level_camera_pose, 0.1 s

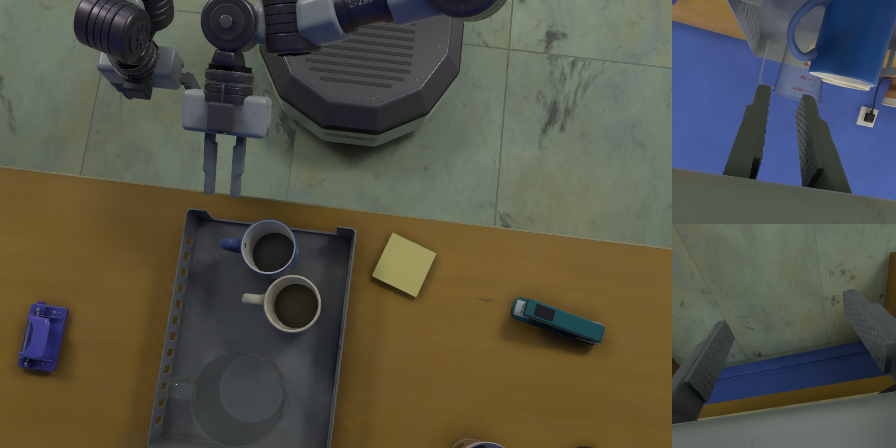R -282 942 378, 0 100 0, 99 0 -12, 104. L -155 812 178, -11 41 -91, 99 0 -12, 24. Camera 1695, 0 99 17, 100 0 0
R430735344500600500599500488104 L461703295489541409599500488024

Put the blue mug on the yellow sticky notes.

R430741344500600500599500488104 L461709295
